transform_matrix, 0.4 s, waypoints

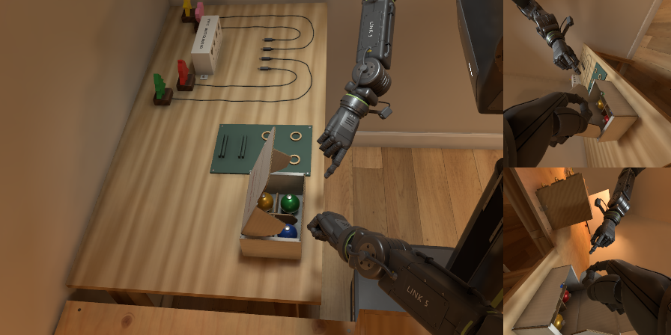R 341 -22 166, 56 19 -81, 6 96 26, 0, tips 27 66 79, 24 92 102, 4 34 54, -9 32 49, -19 31 46. L 352 196 173, 59 0 -80, -13 99 -10, 0, tips 28 -66 79, 24 -93 102, 5 -34 53, -9 -32 49, -19 -31 46. Base. Camera 344 646 983, 15 -61 -78, -99 -12 -10
right matrix: -0.826 0.058 0.561 0.341 0.194 0.963 0.186 -0.022 -0.530 0.263 -0.807 0.166; gripper: 0.000; thumb: 0.027 0.066 0.079; index: 0.024 0.092 0.102; middle: 0.004 0.034 0.054; ring: -0.009 0.032 0.049; little: -0.019 0.031 0.046
left matrix: -0.795 -0.127 0.594 0.352 -0.161 0.987 -0.005 0.196 -0.585 -0.100 -0.805 0.173; gripper: 0.000; thumb: 0.028 -0.066 0.079; index: 0.024 -0.093 0.102; middle: 0.005 -0.034 0.053; ring: -0.009 -0.032 0.049; little: -0.019 -0.031 0.046
base: 0.000 0.000 0.000

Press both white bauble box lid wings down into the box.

right matrix: -0.755 -0.217 0.619 0.343 -0.033 0.955 0.295 -0.047 -0.655 0.202 -0.728 0.187; thumb: 0.028 0.066 0.080; middle: 0.004 0.034 0.053; ring: -0.009 0.032 0.050
left matrix: -0.754 0.211 0.622 0.345 0.034 0.958 -0.284 0.155 -0.656 -0.193 -0.729 0.187
